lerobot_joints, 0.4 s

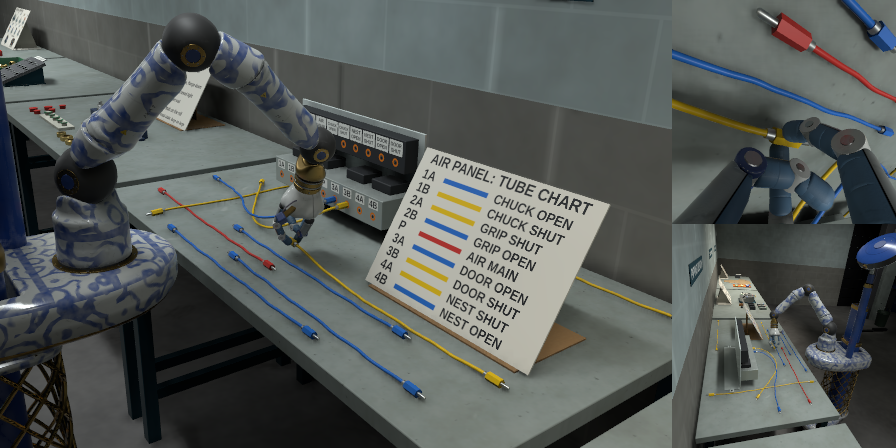R joints 54 37 38 109 -2 48 -107, 463 -90 41, 0 37 -93, 3 93 37, 17, tips 0 28 102, 11 1 144, -11 1 144. Torso joints 522. Base. Camera -276 -1269 609, 55 76 -36, 81 -58 2
{"j1.pos": 53.9, "j2.pos": 37.2, "j3.pos": 37.9, "j4.pos": 109.0, "j5.pos": -2.3, "j6.pos": 47.8, "j7.pos": -107.0, "grip.pos": 12, "thumb_x.pos": 0.0, "thumb_y.pos": 28.1, "thumb_z.pos": 101.8, "index_x.pos": 10.6, "index_y.pos": 1.3, "index_z.pos": 143.8, "middle_x.pos": -11.1, "middle_y.pos": 1.4, "middle_z.pos": 143.8, "t1.pos": 521.7, "forward.pos": 0.0, "left.pos": 0.0, "turn_left.pos": 0.0}

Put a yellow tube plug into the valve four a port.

{"j1.pos": 46.1, "j2.pos": 26.4, "j3.pos": 31.7, "j4.pos": 109.5, "j5.pos": 2.8, "j6.pos": 46.4, "j7.pos": -78.7, "grip.pos": 12, "thumb_x.pos": 0.0, "thumb_y.pos": 28.2, "thumb_z.pos": 101.7, "index_x.pos": -11.3, "index_y.pos": -0.2, "index_z.pos": 131.7, "middle_x.pos": 10.0, "middle_y.pos": -0.6, "middle_z.pos": 131.7, "t1.pos": 521.8, "forward.pos": 0.0, "left.pos": 0.0, "turn_left.pos": 0.0}
